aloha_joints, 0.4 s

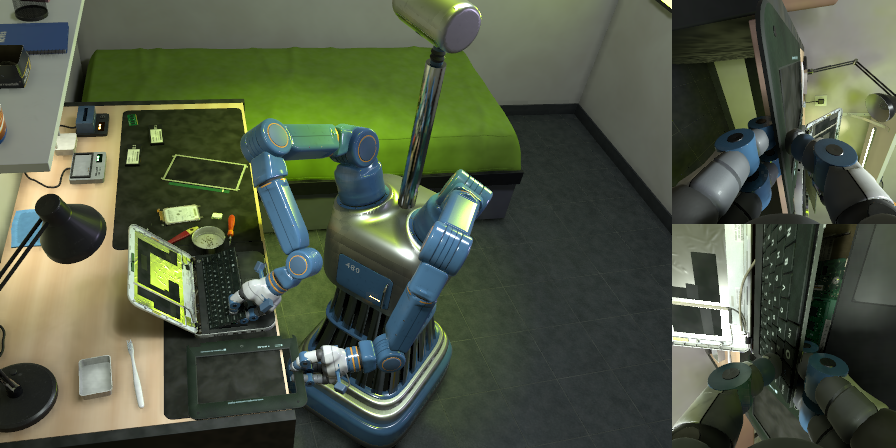R joints 9 58 33 103 72 -79 126, 563 -139 50, 49 -51 -71, -55 45 -70, 0, tips 0 -12 115, 15 11 121, -15 9 120. L joints 7 63 -10 102 118 64 4, 587 66 8, 66 -73 -20, 12 -16 98, 0, tips 0 11 115, 16 -10 119, -15 -8 120. Torso joints 57. Camera 1386 570 1324, -65 -37 -67, -56 82 9
[0.119, 1.102, -0.180, 1.780, 2.058, 1.114, 0.063, 0.00, 0.000, 0.011, 0.115, 0.016, -0.010, 0.119, -0.015, -0.008, 0.120, 0.153, 1.018, 0.580, 1.805, 1.262, -1.373, 2.203, 0.00, 0.000, -0.012, 0.115, 0.015, 0.011, 0.121, -0.015, 0.009, 0.120, 0.057]

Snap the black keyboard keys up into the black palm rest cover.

[0.119, 1.099, -0.180, 1.783, 2.059, 1.113, 0.064, 0.00, -0.001, -0.007, 0.102, 0.017, 0.007, 0.107, -0.013, 0.016, 0.103, 0.239, 0.999, 0.677, 1.744, 1.424, -1.292, 2.025, 0.03, 0.000, -0.013, 0.115, 0.015, 0.012, 0.117, -0.015, 0.012, 0.117, 0.056]
